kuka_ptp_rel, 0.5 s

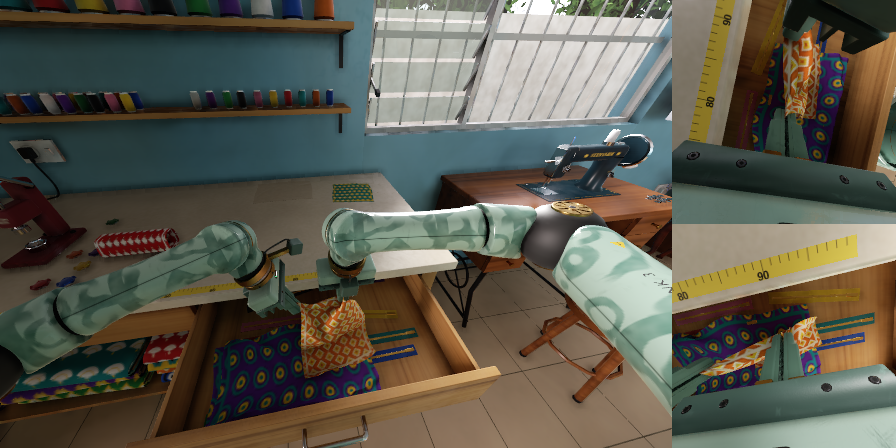R joints 102 27 -95 103 106 -98 107, 539 -87 158, 18 0 -98, 1 -100 0, 2. L joints 85 28 -75 98 108 -88 2, 528 23 157, 1 -43 -90, -100 -1 0, 2. Torso joints 196. Base. Head -10 35. Camera 219 -15 586, 81 -14 -57, -17 -98 0

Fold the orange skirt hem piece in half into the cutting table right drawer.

R: PTP_REL {A1 -3.10, A2 -2.17, A3 0.70, A4 -7.83, A5 -2.77, A6 2.24, A7 -6.20}
R: GRIP(2.5)
L: PTP_REL {A1 -1.74, A2 -2.87, A3 0.73, A4 -8.62, A5 -0.73, A6 0.96, A7 -6.86}
L: GRIP(0.0)
